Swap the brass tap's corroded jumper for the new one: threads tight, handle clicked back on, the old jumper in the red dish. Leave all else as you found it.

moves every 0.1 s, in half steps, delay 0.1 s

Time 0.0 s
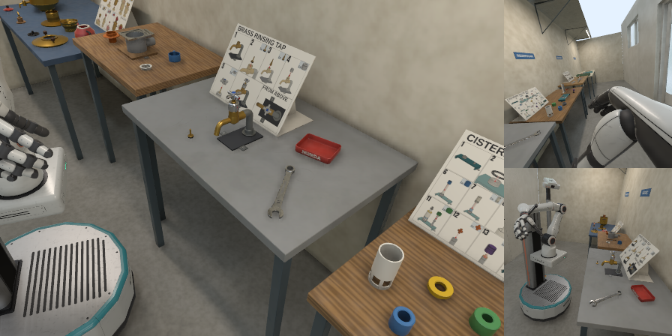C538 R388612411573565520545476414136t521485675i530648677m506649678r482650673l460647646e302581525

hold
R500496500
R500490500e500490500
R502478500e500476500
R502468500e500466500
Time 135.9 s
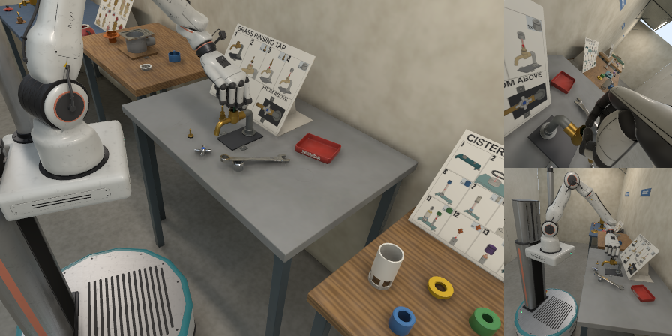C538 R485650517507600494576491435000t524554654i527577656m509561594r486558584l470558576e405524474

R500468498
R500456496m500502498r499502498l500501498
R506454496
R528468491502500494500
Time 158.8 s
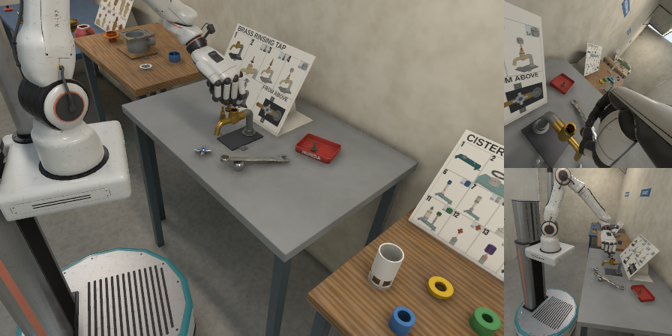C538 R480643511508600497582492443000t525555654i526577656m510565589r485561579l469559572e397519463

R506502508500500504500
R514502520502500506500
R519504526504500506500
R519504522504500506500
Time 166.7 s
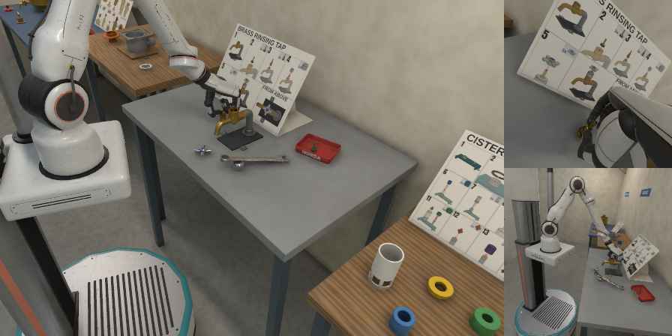C538 R475675551504600502589496545002t525550653i526584654m509562598r486557588l470557579e410529481

Rt501505499i501495499m500500496r500501496l500501497
Rm500500496r500501496l500501497
Rm500500496r500501496l500501497
R500494498t501506498i501495498m500501497l500501497
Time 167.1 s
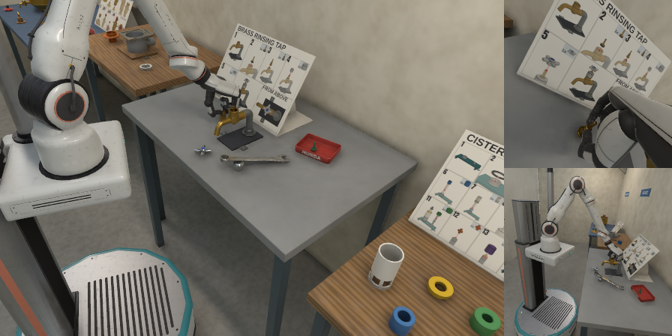C538 R475675551504600502589496545001t525551653i526583655m509562593r486558583l470558575e410529481

R500478498m500502498r499502498l500501498
R500460496m500502498
R498440488
R497426476500502500500i500494498r500502499
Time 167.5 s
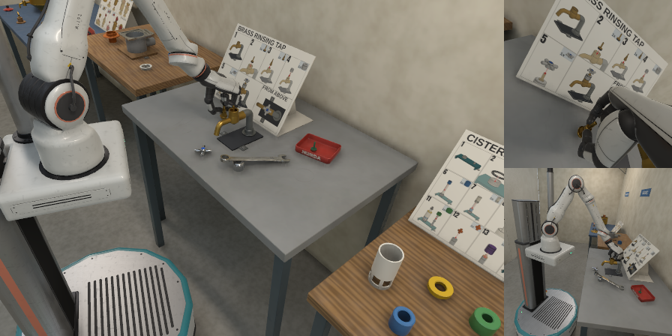C538 R475671551504600502589496545001t525551654i526583655m509564590r486559580l469559572e408527479

R495420456500504500500
R491418438500504500500
R490418430498504502500
R492418430498506502500
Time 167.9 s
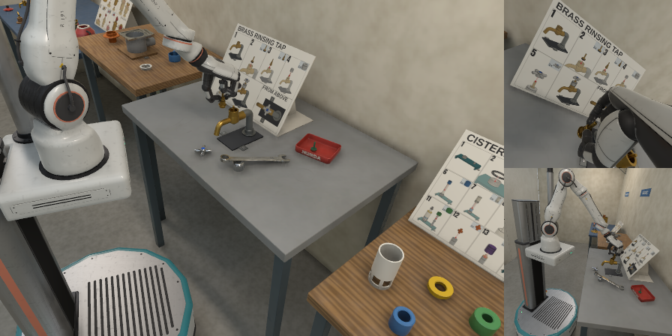C538 R474654543505600503590494542002t525551654i526583655m509564589r486561579l469559572e399520464

R494420432498506502500
R500424428498506502500
R518444422498508502500
R540466421498510502500
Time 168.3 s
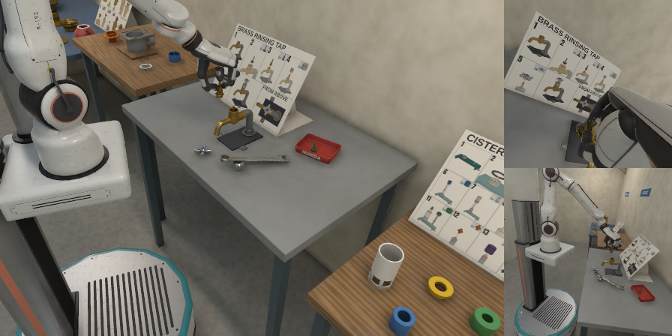C538 R473637528505600503592494538002t525551654i526583655m509564589r486561579l469559572e385516446

R560492427498512502500
R565514439498510502500
R549528457498508502500
R529528477
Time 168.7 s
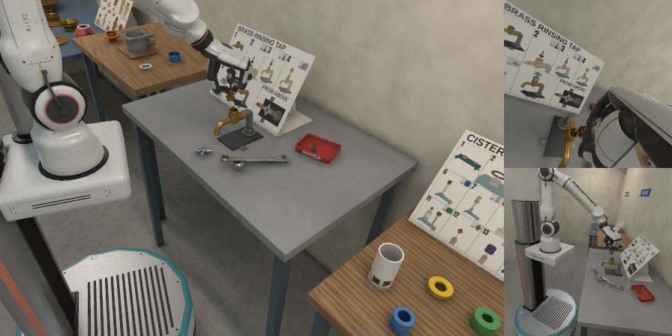C538 R484634513504600503595496532002t525551654i526583655m509564589r486561579l469559572e383516444

R510514490498502498500
R502502494
hold
R500498498
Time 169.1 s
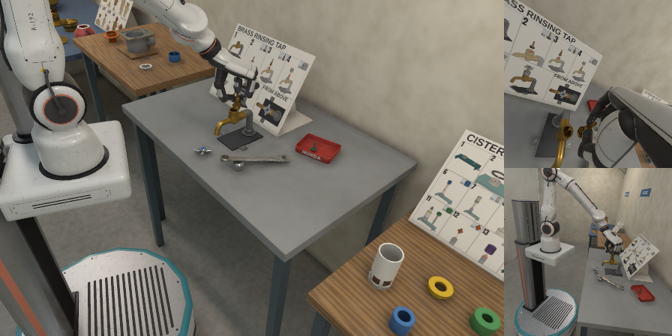C538 R488638511503600502595496530002t525551654i526583655m509564589r486561579l469559572e387516447

R498498504
R492498520502500498500
R487498532
R487504532502500498500
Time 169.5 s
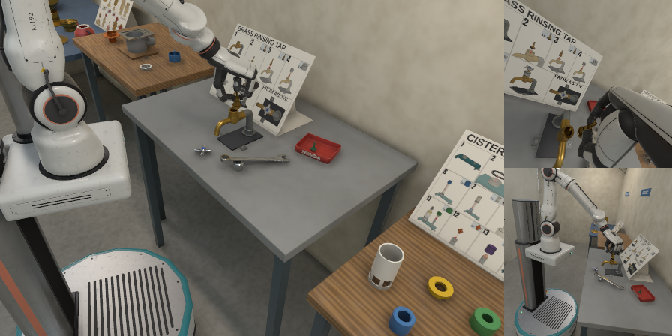C538 R488638512504600502595495530002t525551654i526583655m509564589r486561579l469559572e387516447

R491508522502500498500t501507497
R494508508
R498502502502500500500
hold
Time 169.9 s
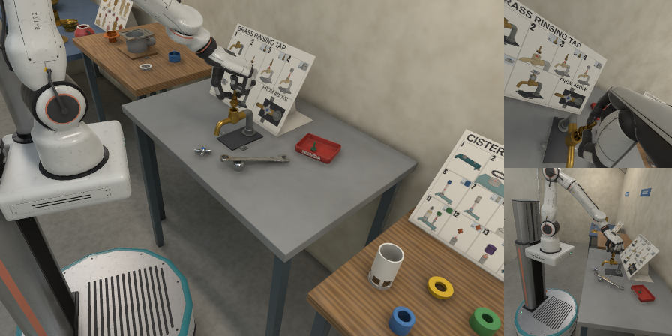C538 R486640517505600503595494530002t525551654i526583655m509564589r486561579l469559572e388516448

hold
R498498498
R498502498
R500506498
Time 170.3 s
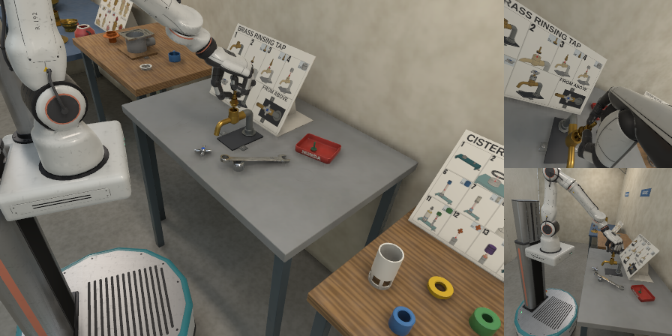C538 R486640517505600504595494529002t525551654i526583655m509564589r486561579l469559572e388516448

R500510498
R500510498
R498510498
R498510498
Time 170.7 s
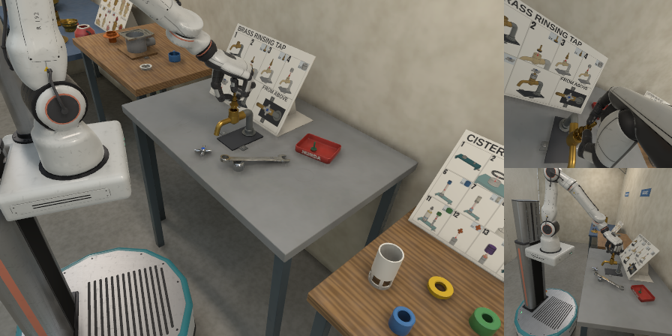C538 R486642518505600504595494530002t525551654i526583655m509564589r486561579l469559572e389516449

R498510498
R500508498
R500508498
R500508498
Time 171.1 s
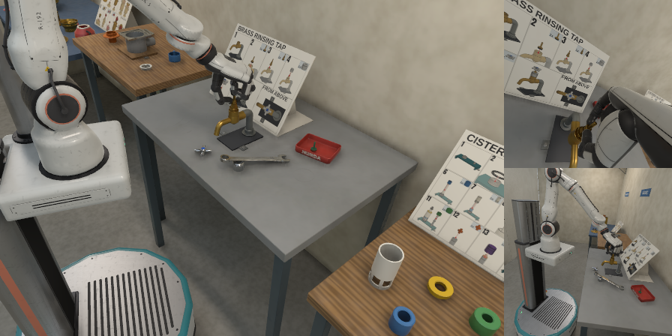C538 R486644517505600504595494530002t525551654i526583656m509564589r486561579l469559572e391516450

R500496498
hold
hold
hold
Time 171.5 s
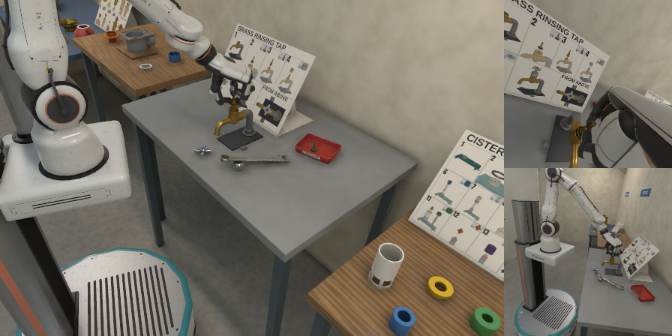C538 R485644517505600504595494529002t525550654i526582655m509564589r486561579l469559572e391516450

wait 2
R502500498
R502502498500504500500t500509496i501495498
R500500498500522500500
R500500498500542500500
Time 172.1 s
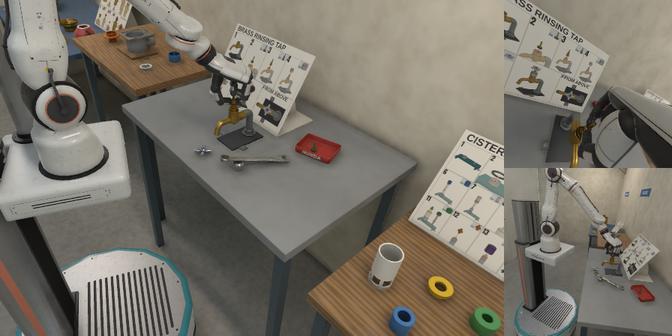C538 R485645517505600503596494527002t525550654i526582655m509564589r486561579l469559572e391516451

R500500498500564500500
R500500498500580500500
R498500498500590500500
R498500498498594500500
